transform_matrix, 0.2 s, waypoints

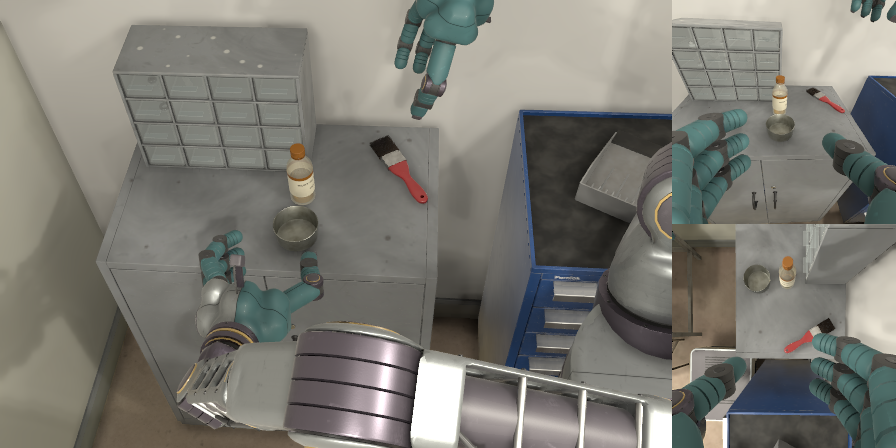R 423 -550 363, 28 2 -96, 3 -100 -1, 93, tips 0 -69 232, 37 51 234, 0 51 234, -37 51 234. L 673 -223 212, -4 -93 -38, -100 2 4, 105, tips 0 70 232, 37 -63 235, 0 -63 235, -37 -63 235. Camera 414 536 1317, 11 -61 -79, -99 -11 -5
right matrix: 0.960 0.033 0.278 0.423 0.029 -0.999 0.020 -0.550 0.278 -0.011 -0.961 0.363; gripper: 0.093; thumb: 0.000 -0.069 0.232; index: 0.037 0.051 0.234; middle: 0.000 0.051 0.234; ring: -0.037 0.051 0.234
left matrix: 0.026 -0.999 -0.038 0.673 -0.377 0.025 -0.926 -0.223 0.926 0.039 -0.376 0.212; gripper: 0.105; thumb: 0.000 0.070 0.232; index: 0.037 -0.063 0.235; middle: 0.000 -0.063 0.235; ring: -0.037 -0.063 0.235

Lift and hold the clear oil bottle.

right matrix: 0.975 -0.025 0.221 0.519 -0.026 -1.000 0.001 -0.524 0.221 -0.007 -0.975 0.343; gripper: 0.063; thumb: 0.000 -0.051 0.232; index: 0.037 0.039 0.234; middle: 0.000 0.039 0.234; ring: -0.037 0.039 0.234
left matrix: -0.008 -0.995 -0.103 0.688 -0.318 0.100 -0.943 -0.313 0.948 0.025 -0.317 0.189; gripper: 0.094; thumb: 0.000 0.060 0.231; index: 0.037 -0.058 0.235; middle: 0.000 -0.058 0.235; ring: -0.037 -0.058 0.235
